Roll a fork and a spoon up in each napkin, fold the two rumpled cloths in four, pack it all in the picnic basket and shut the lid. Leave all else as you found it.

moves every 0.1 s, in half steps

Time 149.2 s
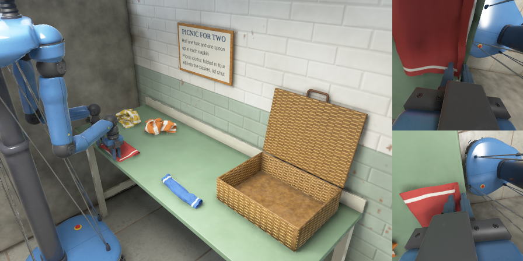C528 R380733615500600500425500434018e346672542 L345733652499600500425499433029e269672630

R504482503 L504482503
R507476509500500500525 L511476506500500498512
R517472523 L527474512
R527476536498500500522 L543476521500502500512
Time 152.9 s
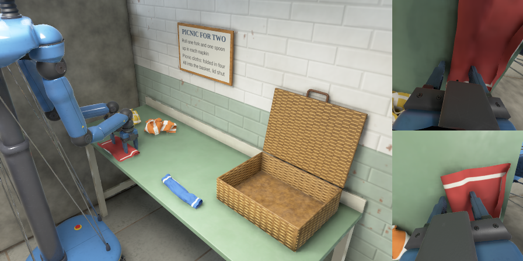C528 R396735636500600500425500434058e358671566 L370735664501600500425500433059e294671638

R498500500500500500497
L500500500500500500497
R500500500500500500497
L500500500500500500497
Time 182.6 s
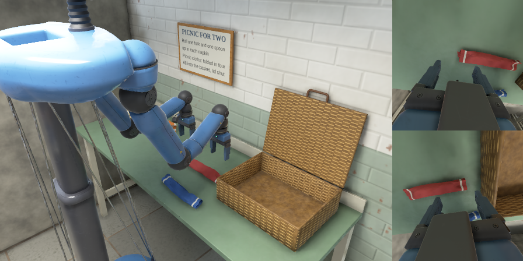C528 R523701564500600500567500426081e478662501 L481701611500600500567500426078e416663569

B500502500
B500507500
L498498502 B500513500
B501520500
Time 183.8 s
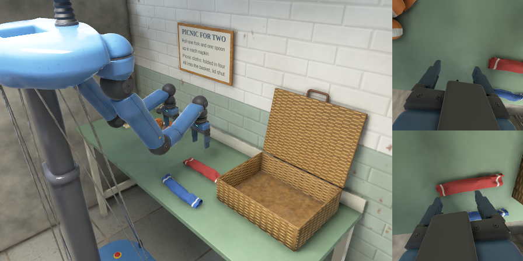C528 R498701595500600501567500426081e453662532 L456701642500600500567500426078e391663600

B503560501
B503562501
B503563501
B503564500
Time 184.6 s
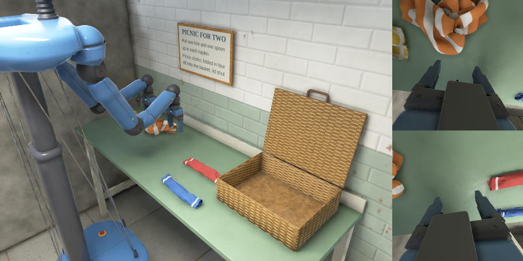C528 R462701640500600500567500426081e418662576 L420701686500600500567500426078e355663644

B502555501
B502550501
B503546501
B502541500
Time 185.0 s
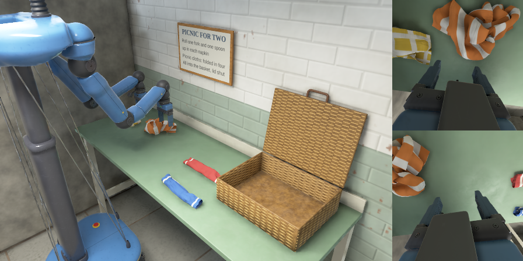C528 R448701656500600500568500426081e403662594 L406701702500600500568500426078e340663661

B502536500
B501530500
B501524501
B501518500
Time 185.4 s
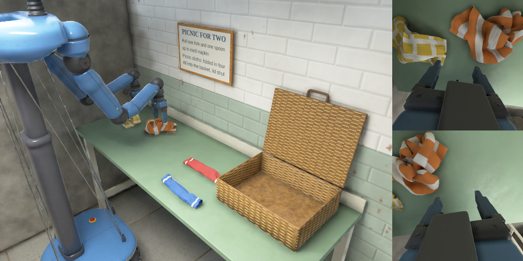C528 R439701668500600500568500426081e394662605 L397701714500600500568500426078e331663672

B501511500
hold
hold
hold
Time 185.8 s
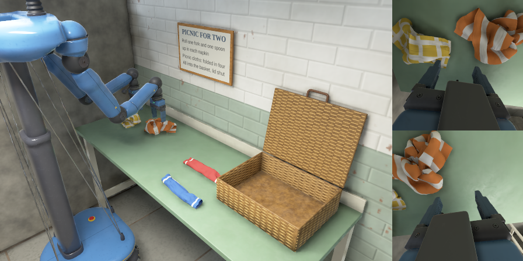C528 R436701671500600500568500426081e392662607 L394701717500600500568500426078e330663674

hold
hold
hold
hold
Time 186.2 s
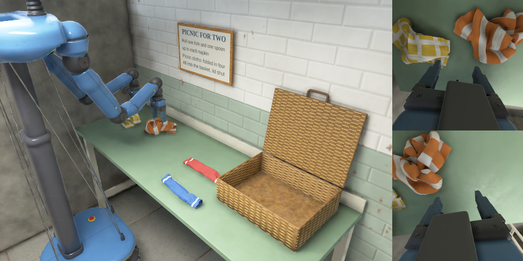C528 R437701671500600500568500426081e392662607 L395701717500600500568500426078e330663674

hold
hold
hold
R504500503500500500496 L502500502500498500500
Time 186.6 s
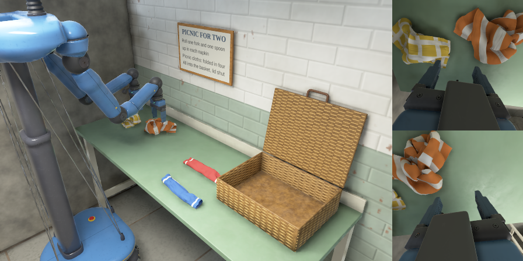C528 R437701671500600500568500426081e392662607 L394701717500600500568500426078e330663674

R507500509 L503500507500494500496
R514498516 L506498513500488500500
R523498524 L512498518500482500500
R530500531500500500496 L515500522500478500500
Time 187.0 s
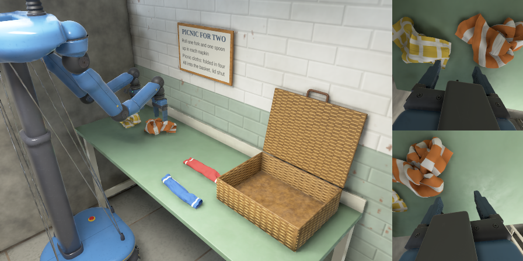C528 R439701673500600500568500426077e395660610 L396701719500600500573500431078e332662676

R533500535 L518500527500474500500
R535498537500500500496 L518500529500472500496
R535498537 L518500529500472500500
R535498537500500500496 L518498527500472500496
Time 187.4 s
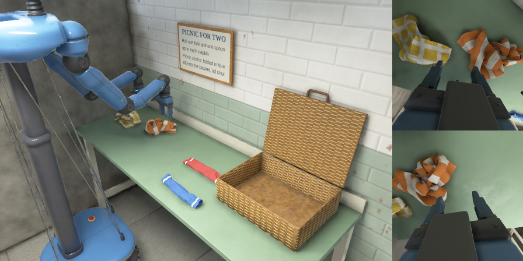C528 R447701681500600500568500426069e401653618 L399701725500600500585500447070e336658681

R533498537 L518498527502474498500
R530498533502502498496 L515498522502478500496
R525498524 L512498518500482500500
R518500517500500500496 L508498513500486498496
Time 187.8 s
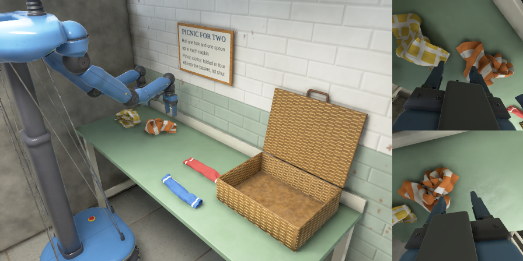C528 R454701690500600500567500426061e407645625 L404701731500600500594500466062e340654684

R511498510 L503500508500492500500
R503498505500500500496 L501500504500496500496
hold
R500498500502500500496 L500498498500500500496
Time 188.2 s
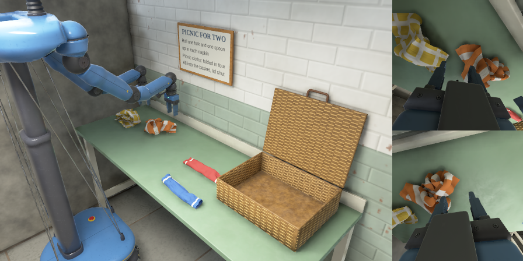C528 R456701691500600500567500426053e408642627 L404701732500600500595500470054e341654685

hold
R500500498500500500496 L500498500500500500496
hold
R498502500500500500496 L498502500500500500496
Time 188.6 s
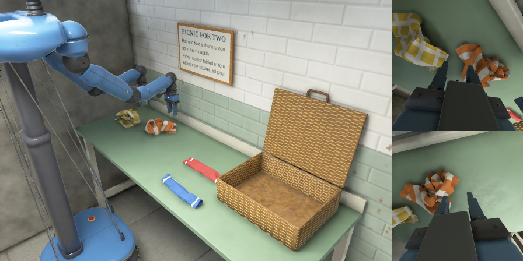C528 R456701691499600500567501426045e408643626 L404701732500600500595500470046e341654685

R498510500e498512500 L498512500e498512498
R500524500500500500496e500526500 L500526500500500500496e500528500
R500540500e500538500 L500538500e500540500
R500550500500500500496e500542500 L502548500500500500496e498544498
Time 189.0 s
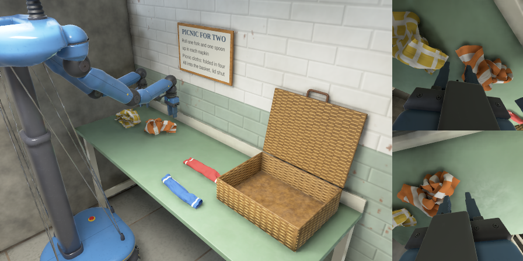C528 R455707691499600500567501426037e408648626 L404707732500600500595500470038e341659685

R500550500e498542500 L500550500e498542498
R500542500500500498496e500540500 L500542500500500500496e498542498
R500538500e500540500 L500538500e500540500
R498538500500500500495e500540500 L498538498500500500496e500540500
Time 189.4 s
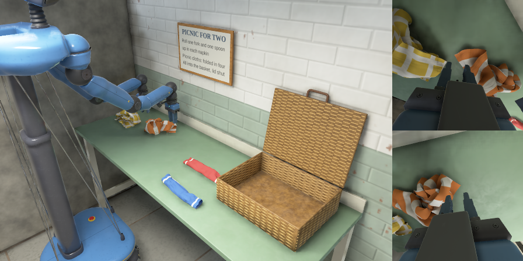C528 R456716691500600500567500426029e408657626 L404716732500600500595500470030e340668685

R500538500e500538500 L498538498e500540500
R500538500e500538500 L500538500e500540500
R500532500e500540500 L500532500e500540500
R500518500e500534500 L500518500e502532500
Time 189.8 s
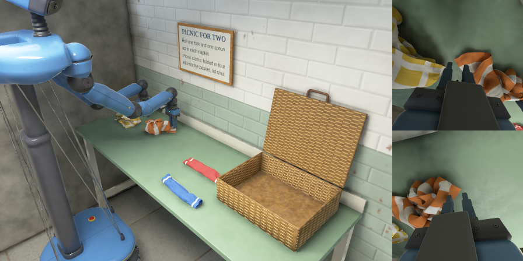C528 R456726691500600500567500426024e408666626 L404725732500600500595500470026e340677685

hold
L500498500500500500497
hold
hold
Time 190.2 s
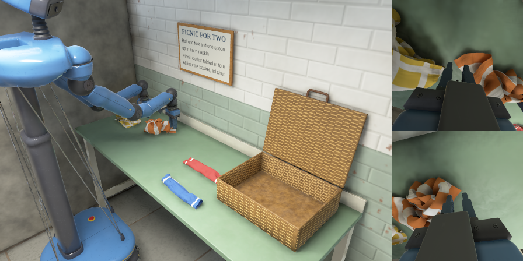C528 R456726691500600500567500426024e408668626 L404726732500600500595500470026e341679685

hold
hold
hold
hold
R498502500 L500502498
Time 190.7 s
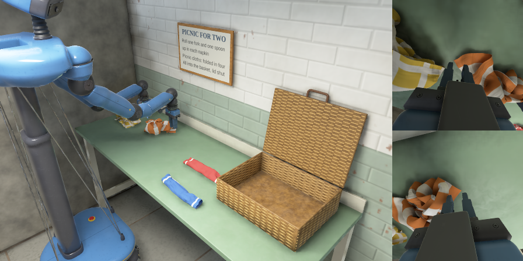C528 R456726691500600500567500426024e408668626 L404726732500600500595500470023e341679685

R500506500 L500506500
R500512500 L502512500
R500516502500500500497 L502518500
R498522502 L504522501
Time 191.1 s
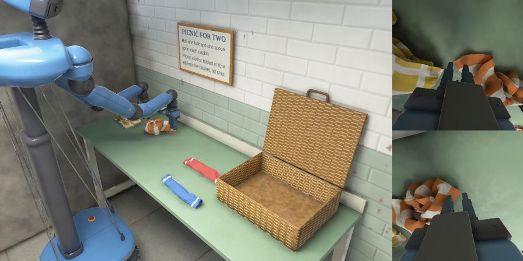C528 R456729691500600500567500426024e408667627 L405729732500600500595500470023e341679685

R498524502 L504524499
R500522502 L504522499
R500518502 L504520501
R500514502 L502514500
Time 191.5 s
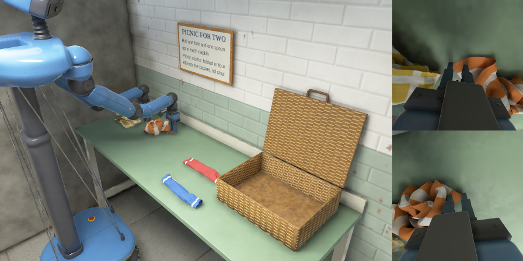C528 R455733692500600500567500426021e409667627 L405733732500600500595500470023e341678685

R500508502 L502508500
R500502500 L500504500500500498500
hold
hold
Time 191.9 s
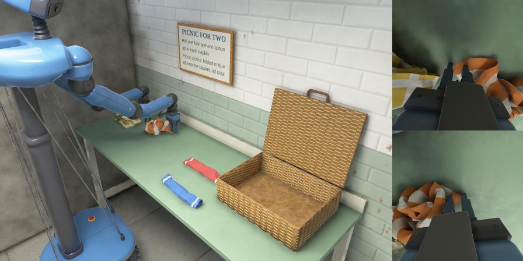C528 R455735692500600500567500426021e409666628 L406735732500600500595500470023e341679685

hold
hold
R500502500 L500500500
R498504500 L500504500
R498504500
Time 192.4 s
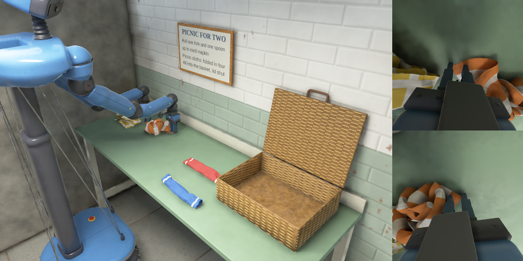C528 R455735692500600500567500426021e409666628 L406735732500600500595500470023e341679685

R500506500 L500504498
R500506500 L500506498500500500497
R500506500500500500495 L500506500500502500495
R498506500
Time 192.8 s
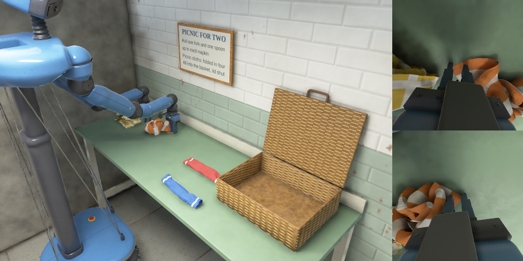C528 R455736692500600500567500426021e409666628 L406736732501600500595499470023e341678685

R498506502 L502506498500500502495
R495506503498500500495 L504506499
R495506503498500500495 L504506499500500500495
R497508504500500500496 L504506499
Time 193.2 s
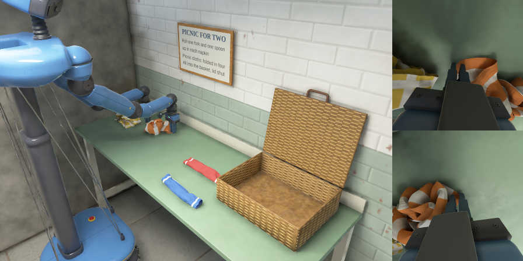C528 R455736692500600500567500426011e409666628 L407736732500600500595500469009e342678685

R497506504500500500497 L504506499500500500497
R495506503500500500497 L507506497
L507506497500500500497
R495508503500498500497
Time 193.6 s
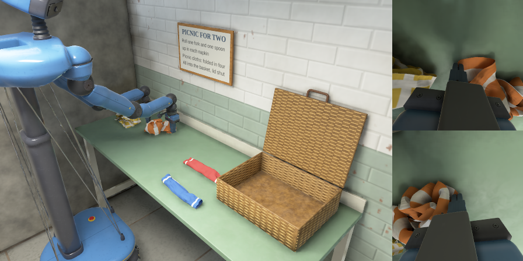C528 R454735693500600500567500426001e408666628 L408736732501600500595499469001e342678685

R495506503 L504506499
hold
hold
L500506498500500502505
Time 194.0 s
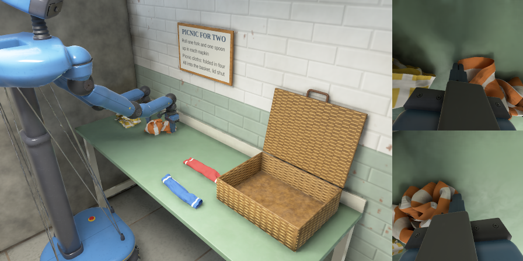C528 R454735693501600500568500426000e408666629 L408736731501600500595499469001e343677685

hold
hold
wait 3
R500500500
R500500500500500502500
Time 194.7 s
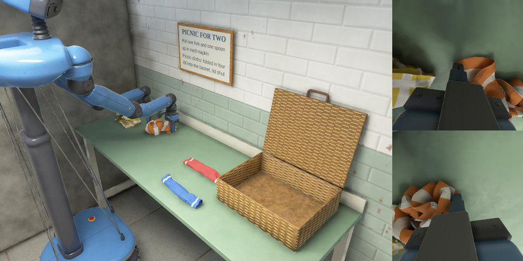C528 R454735693501600500568500426000e408666628 L408736731500600500595500469002e343677685

R500496500
R502488498500502502512
R505482495
R507480493498500500525
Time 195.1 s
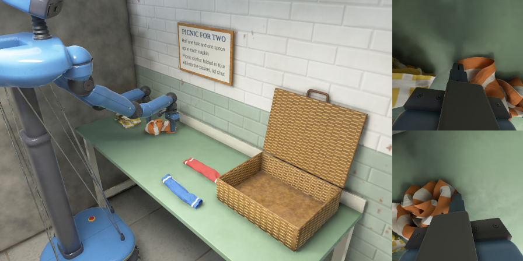C528 R454733693499600500567501426000e408666628 L408736731500600500595500469002e343677685

R507484491
R509488493500500500530
R507492495
R505496497
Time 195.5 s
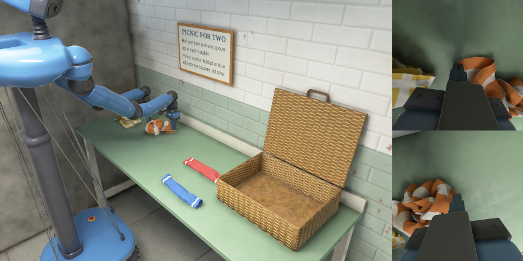C528 R456730691499600500567500426000e409667627 L408736731500600500595500469002e343677685

R502498498
hold
R502500500
hold
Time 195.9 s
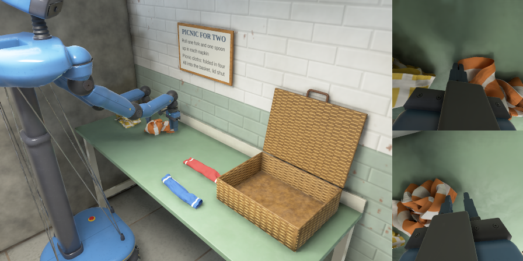C528 R456730691499600500567500426030e409667627 L408736731500600500595500469002e343677685

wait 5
R502502500
hold
hold
hold
L500498500
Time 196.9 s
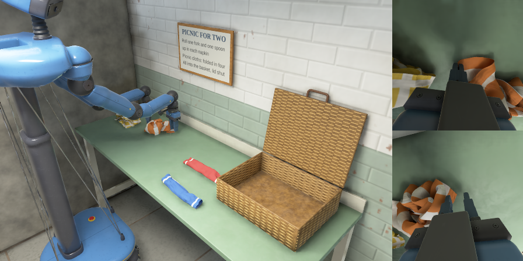C528 R456730691499600500567500426030e409667627 L408736731500600500595500469002e343677685

L500496498500500498500
L500486498
L499474496502502498500
L499464496503504496500
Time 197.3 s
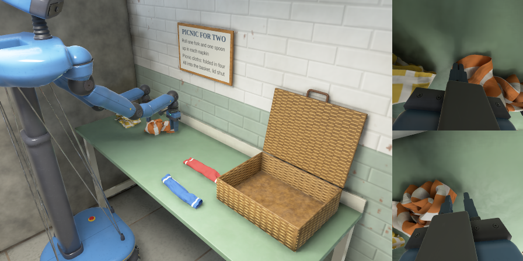C528 R457730691499600500567500426030e409667627 L408733731501600501595499469002e342678684

L497460495505504495500
L495456495507504495500
L491456493507506495500
L485454490509508491500
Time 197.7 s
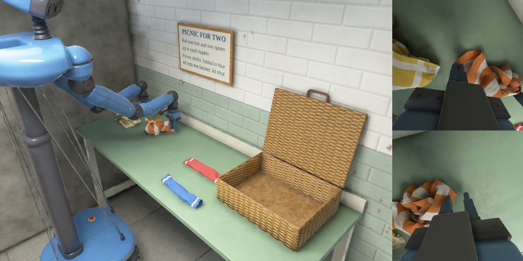C528 R456730691499600500567500426030e409667627 L407724730505600505594497465002e339681682

L480450487514510490500
L478450487516512490500
L478450487516512490500
L476450486514512490500
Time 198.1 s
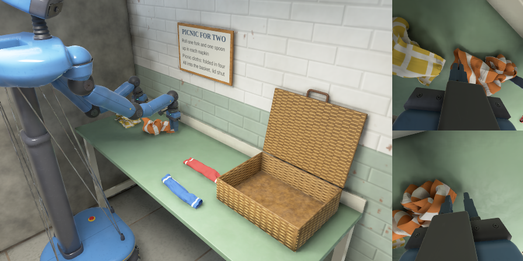C528 R456730691499600500567500426030e409667627 L402712727515598516590493456002e333686677

L476450486514512488500
L478450487516512488500
L478450487516514490500
L478450485516514490500
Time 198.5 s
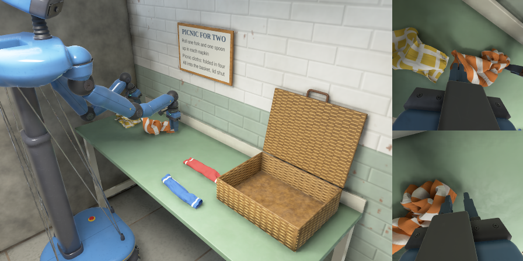C528 R456730691499600500567500426030e409667627 L398702724524594524585491448002e327690672

L478450485516512488500
L480454487514510490500
L483464489509508491500
L489474494507506495500
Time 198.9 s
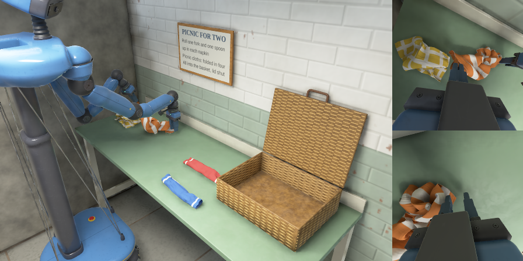C528 R456730691499600500567500426030e409667627 L393690721535588532579491439002e322692669

L492484497505504497500
hold
hold
hold
